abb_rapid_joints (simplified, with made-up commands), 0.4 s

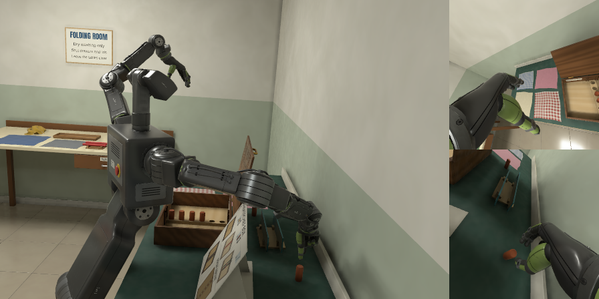R joints 96 66 -123 85 126 -33 -49, 508 -359 113, 1 0 -100, 72 70 1, 35, tips 15 22 124, 23 72 125, 6 71 125, -10 40 66, -22 39 59. L joints 9 126 27 70 122 -95 -1, 345 476 635, 0 0 -100, -100 0 0, 96, tips 15 12 123, 21 -106 124, 4 -106 125, -13 -107 122, -28 -104 102. Torso joints 475. Base. Camera -382 -1327 777, 48 85 -23, 88 -48 6
T_ROB_R: MoveAbsJ [96.2,66.1,-122.6,85.3,125.8,-32.8,-48.6], v10, fine, tool0;
T_ROB_R: g_MoveTo 34.6;
T_ROB_R: Set_thumb [14.6,21.9,124.1];
T_ROB_R: Set_index [23.5,71.6,125.0];
T_ROB_R: Set_middle [6.3,71.5,125.3];
T_ROB_R: Set_ring [-9.8,40.3,65.8];
T_ROB_R: Set_little [-21.5,39.3,59.1];
T_ROB_L: MoveAbsJ [8.8,126.4,26.9,70.4,121.9,-94.6,-0.9], v10, fine, tool0;
T_ROB_L: g_MoveTo 96.0;
T_ROB_L: Set_thumb [15.0,12.0,123.1];
T_ROB_L: Set_index [21.1,-105.7,124.2];
T_ROB_L: Set_middle [4.0,-106.2,125.3];
T_ROB_L: Set_ring [-12.6,-106.9,121.5];
T_ROB_L: Set_little [-28.1,-104.4,102.2];
Set_torso [475.1];
Set_base [0.0,0.0,0.0];

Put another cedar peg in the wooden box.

T_ROB_R: MoveAbsJ [87.8,63.7,-119.4,81.5,128.9,-29.1,-53.6], v150, fine, tool0;
T_ROB_R: g_MoveTo 39.9;
T_ROB_R: Set_thumb [14.6,19.3,124.1];
T_ROB_R: Set_index [23.4,73.9,125.0];
T_ROB_R: Set_middle [6.3,74.8,124.5];
T_ROB_R: Set_ring [-9.8,40.4,65.9];
T_ROB_R: Set_little [-21.3,39.3,59.1];
Set_base [0.1,0.0,0.0];
